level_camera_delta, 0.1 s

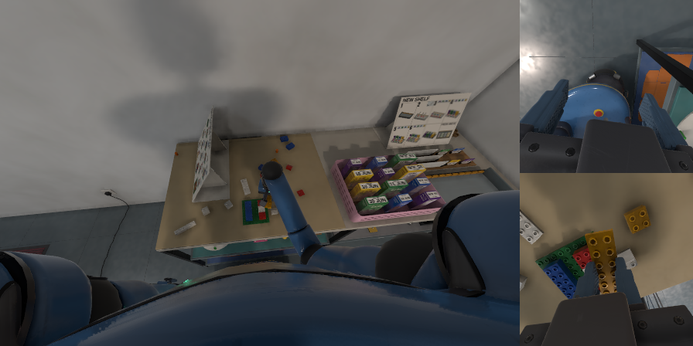R 44 739 346, 1 100 2, 98 -1 -18, 25. L -459 1080 -31, 0 100 0, 6 0 100, 94. Base. Camera 1681, 0 84 54, 100 0 0

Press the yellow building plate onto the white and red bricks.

R469518474498477500489 L500500500 B500500500
